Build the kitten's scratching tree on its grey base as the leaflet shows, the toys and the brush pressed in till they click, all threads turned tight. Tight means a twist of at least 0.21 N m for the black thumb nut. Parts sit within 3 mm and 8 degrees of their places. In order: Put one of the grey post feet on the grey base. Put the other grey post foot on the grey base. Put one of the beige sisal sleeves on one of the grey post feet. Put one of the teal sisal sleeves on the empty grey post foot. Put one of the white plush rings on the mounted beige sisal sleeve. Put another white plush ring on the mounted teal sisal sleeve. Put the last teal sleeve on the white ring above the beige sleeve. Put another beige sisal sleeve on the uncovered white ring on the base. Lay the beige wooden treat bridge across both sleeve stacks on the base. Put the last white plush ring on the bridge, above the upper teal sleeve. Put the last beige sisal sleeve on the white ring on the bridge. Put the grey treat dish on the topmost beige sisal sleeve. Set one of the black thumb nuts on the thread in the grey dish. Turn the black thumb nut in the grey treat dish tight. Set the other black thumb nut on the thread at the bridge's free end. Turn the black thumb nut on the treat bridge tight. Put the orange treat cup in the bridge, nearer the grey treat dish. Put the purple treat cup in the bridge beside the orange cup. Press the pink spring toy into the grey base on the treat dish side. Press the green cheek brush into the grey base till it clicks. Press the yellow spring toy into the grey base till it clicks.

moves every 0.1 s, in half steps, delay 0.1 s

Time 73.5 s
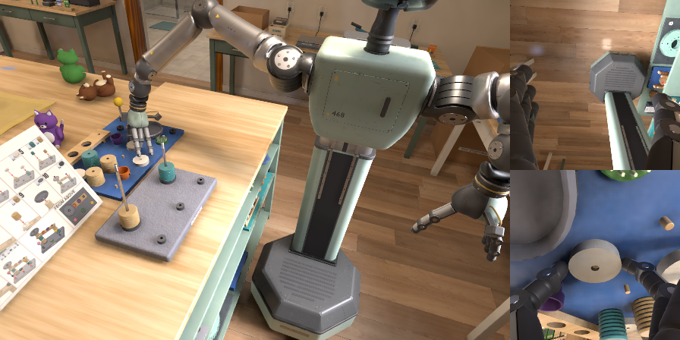C539 R394686513479596484563500423057t500460645i523602630m500535646r477600632e467567536 L621633364500600501405500531126t500576645i523426647m500426647r477426647e689543388

Rm500501500
Rt500505500
Rt500505500
Rt500505500
Rt500505500
Rt500505500
Rt500505500
hold
Rt500501499m500499500
Rt500504499m500494499r500502498
Rt500508498i500497503m500488498r500499501
R504500499t500510498i500493506m500486498r500495504
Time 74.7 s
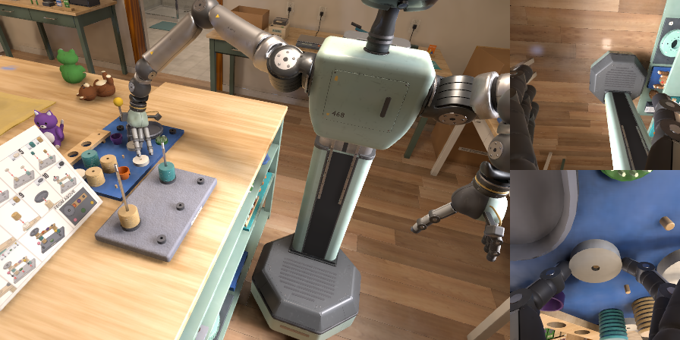C539 R394686513479596484563501423052t500465645i523602630m500535646r477599632e467567536 L621633364500600501405500531126t500576645i523426647m500426647r477426647e689543388

R504486499t500510498i500492506m500488498r500493505
R502468498t500511498i500493506m500488498r500493505
R504454493i500494505r500493505
R507448477i500493504r500493504
